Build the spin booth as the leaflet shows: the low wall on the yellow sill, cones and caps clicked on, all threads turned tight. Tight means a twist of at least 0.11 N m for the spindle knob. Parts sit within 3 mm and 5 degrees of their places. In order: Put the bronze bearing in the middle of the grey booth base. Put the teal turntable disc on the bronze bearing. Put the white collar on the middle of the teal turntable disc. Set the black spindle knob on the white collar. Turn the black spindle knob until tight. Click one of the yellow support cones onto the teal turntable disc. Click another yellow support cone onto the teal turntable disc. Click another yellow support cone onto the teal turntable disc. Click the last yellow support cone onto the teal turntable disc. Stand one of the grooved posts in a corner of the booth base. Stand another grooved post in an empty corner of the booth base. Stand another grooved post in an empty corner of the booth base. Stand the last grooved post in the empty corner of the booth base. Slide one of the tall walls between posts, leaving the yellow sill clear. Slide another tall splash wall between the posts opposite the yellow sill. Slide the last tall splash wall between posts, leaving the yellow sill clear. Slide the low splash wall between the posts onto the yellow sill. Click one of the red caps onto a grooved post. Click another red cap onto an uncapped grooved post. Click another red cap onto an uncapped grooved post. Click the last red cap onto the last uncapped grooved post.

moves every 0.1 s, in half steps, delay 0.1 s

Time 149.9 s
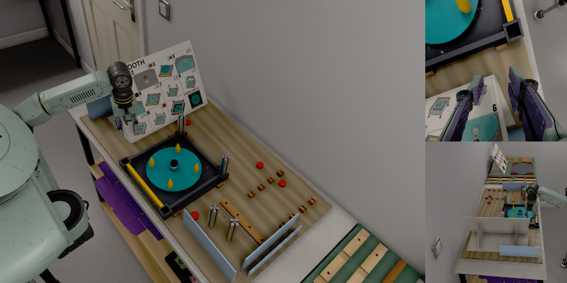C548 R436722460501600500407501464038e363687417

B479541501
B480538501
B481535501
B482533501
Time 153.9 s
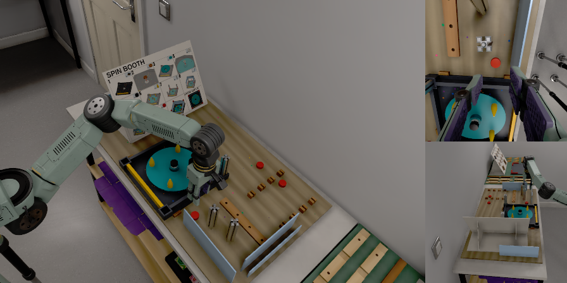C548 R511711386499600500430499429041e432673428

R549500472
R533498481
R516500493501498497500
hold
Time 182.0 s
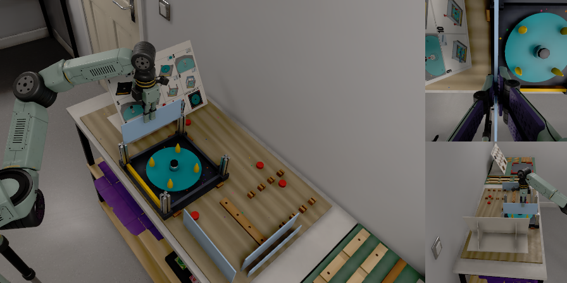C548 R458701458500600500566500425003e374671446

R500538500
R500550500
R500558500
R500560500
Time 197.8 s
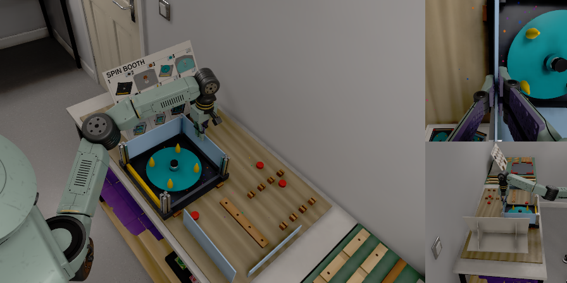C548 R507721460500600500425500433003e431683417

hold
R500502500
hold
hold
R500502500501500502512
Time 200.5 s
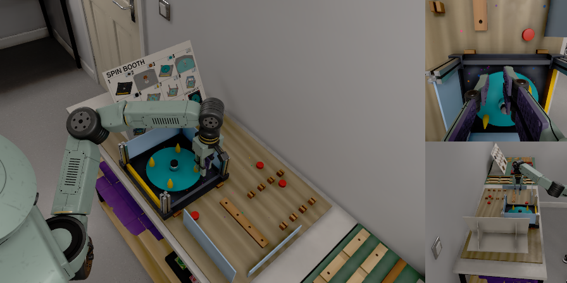C548 R511714413499600501425500434021e424673414

R512514390e522510505
R512514390e531514506
R513516391
R511514392e544506500
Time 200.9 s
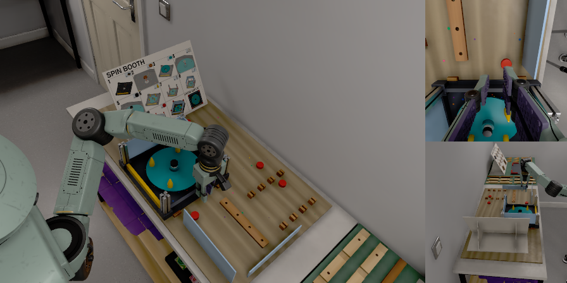C548 R514717389500600501424500435021e428674414

R511514392e554516504
R510514404e552510499
R508510420e542494490
R505506438
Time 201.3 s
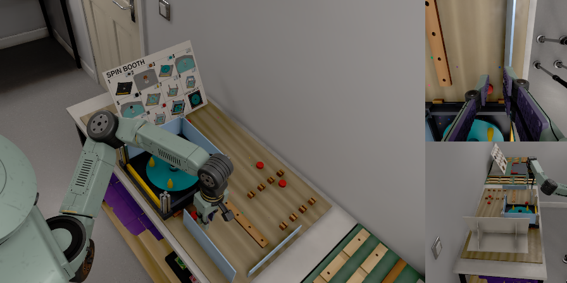C548 R515719368500600501424500435021e438675413

R505504463
R503504483
hold
hold
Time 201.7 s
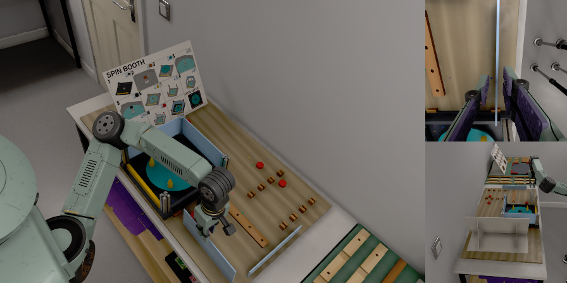C548 R516720361500600501424500435021e443673411

hold
R500500500500502500500
R500502500
R499514498e507522510
R499528498e513544518
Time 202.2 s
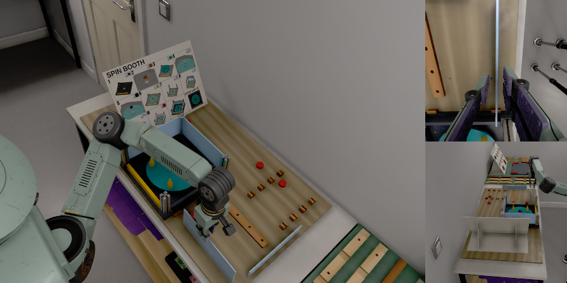C548 R516721361500600500424500435021e443673411

R500540500e509540516
R500544500e503528512
R499536498
R499526498
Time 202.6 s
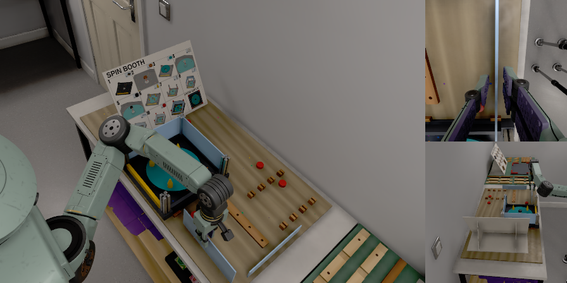C548 R516729361500600500424500435021e445681414

R500514500
R500502500499500498500
hold
R500500500
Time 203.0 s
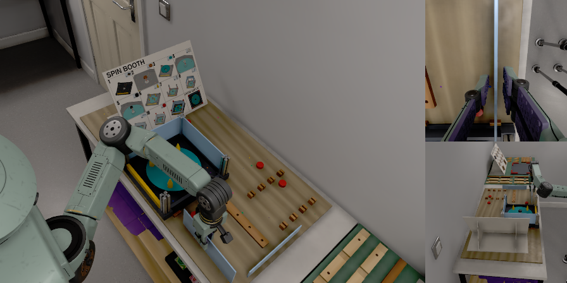C548 R516731360500600500424500435021e445682415

hold
hold
R500500500500500500479
hold
hold
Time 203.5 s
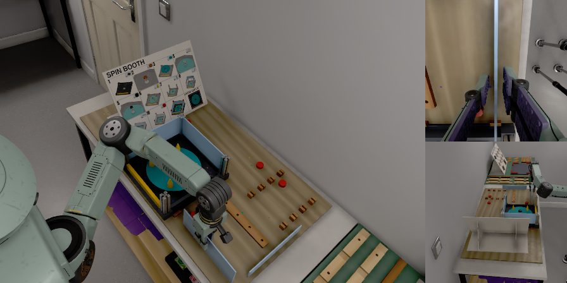C548 R516732360500600500424500435019e445683415

hold
hold
hold
hold
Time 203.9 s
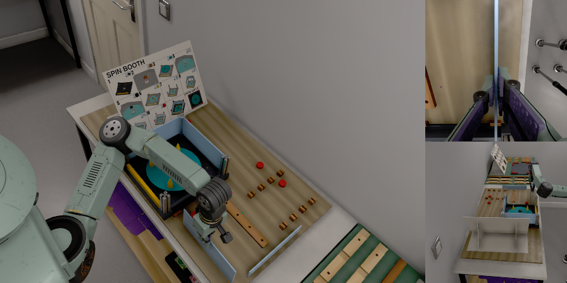C548 R516732360500600500424500435003e445683415

hold
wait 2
R500486500
R501470502500498500500
R503448507500490500500
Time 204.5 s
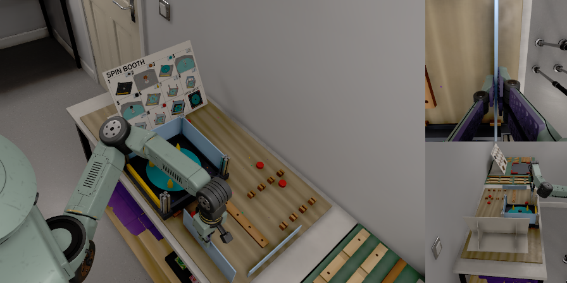C548 R516731360500600500424500435003e445682415

R506432519500478500500
R515426544500460500500
R524432564500444500500
R529442579500434500500
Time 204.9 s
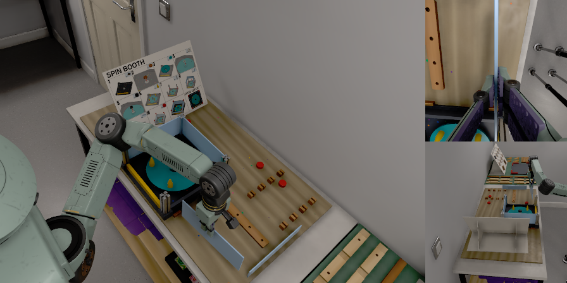C548 R518717365500600500435500424003e443675413

R524452583502432499500
R514454590502430499500e490494498
R499454590502428499500e486500502
R478456584500430500500
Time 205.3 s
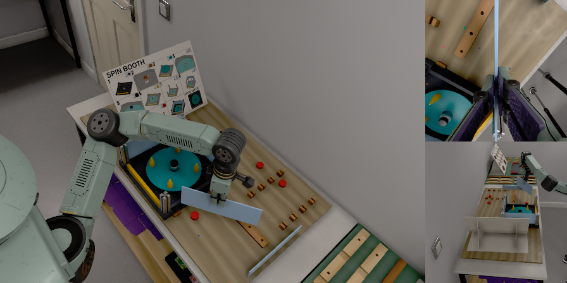C548 R523706383500600500481500402003e440670410

R458454578500430500500
R443456569502432499500
R438462563503434501500e440484494
R443472554501440502500e452502502
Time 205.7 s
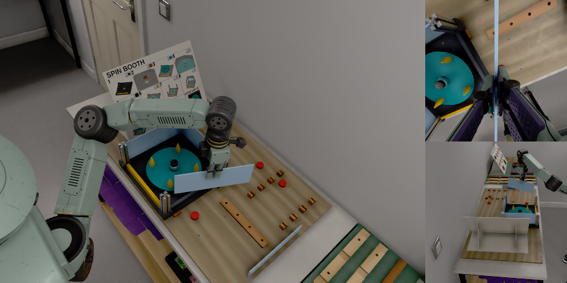C548 R515696400501600500531499405003e430666409

R452486544500452500500e460506503
R467504528500466500500
R481514515501480502500
R494512505501492502500
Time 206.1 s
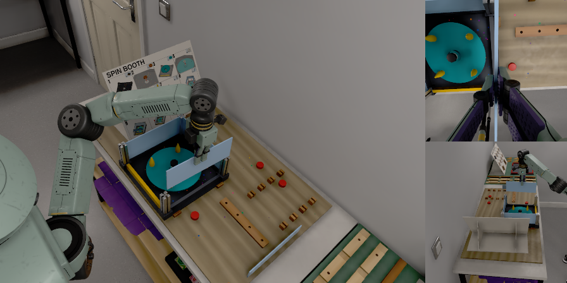C548 R505693409501600500564499423003e421666409

hold
hold
hold
R501512502
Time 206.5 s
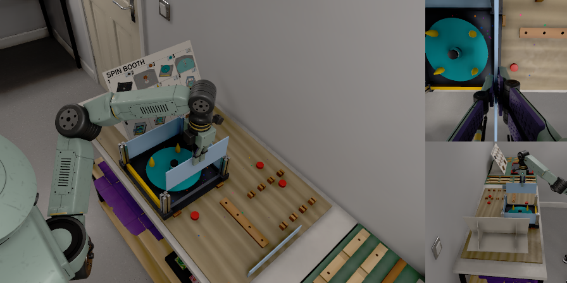C548 R504695410500600500566500425003e420666409

R501524502
R501526502
R500520500
R500516500
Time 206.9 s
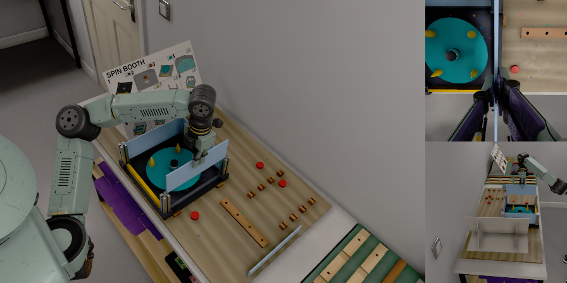C548 R504699410500600500566500425003e419668410

R500516500
R500518500
R498522501
R498536501
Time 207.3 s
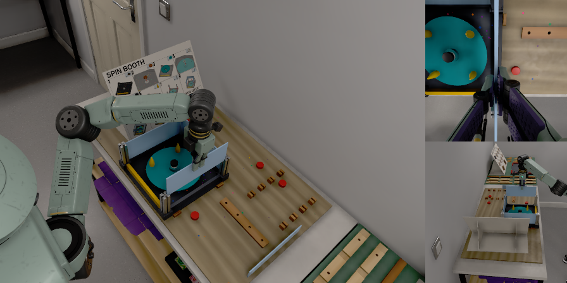C548 R504703410500600500566500425003e418669411

R500550500
R500560500
R500560500
R500554500
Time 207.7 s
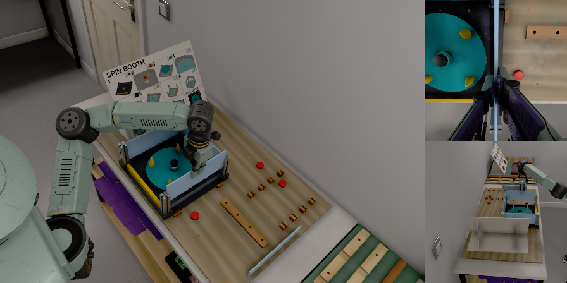C548 R504714410500600500566500425003e417673413

R500544500
R500532500
R500520500
R500508500
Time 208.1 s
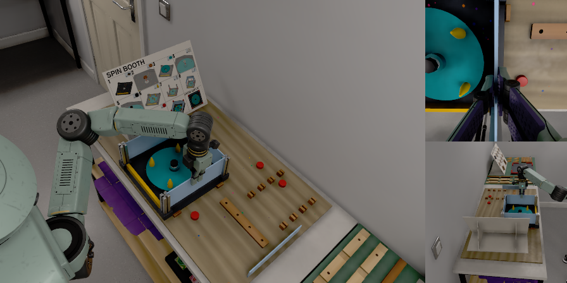C548 R504723410500600500566500425003e415678415

hold
R500502500
hold
R500502500499500498512
hold
R500502500500500500500
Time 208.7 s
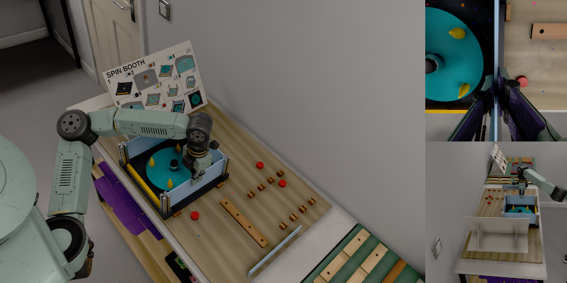C548 R504724410500600500566500425006e415678415

hold
hold
hold
R500480500
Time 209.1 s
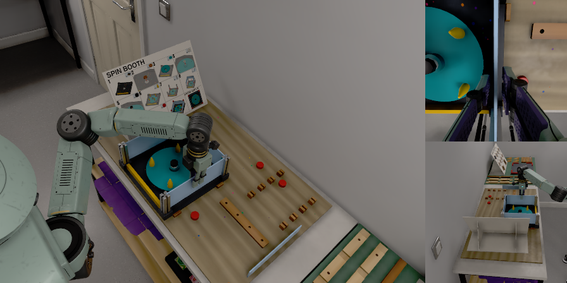C548 R504724410500600500566500425018e415678415

R500458500
R500442500
R503442497500500500503
R518456487
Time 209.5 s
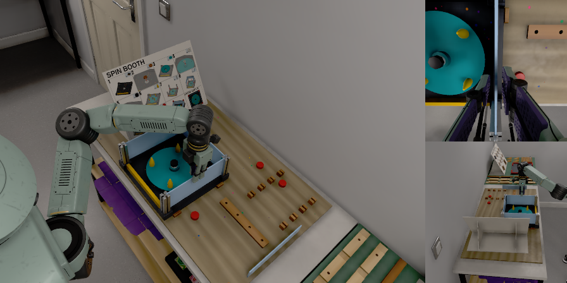C548 R504715410500600500566500425018e416675414

R536476473
R558500459
R577518446
R584528438e585506499
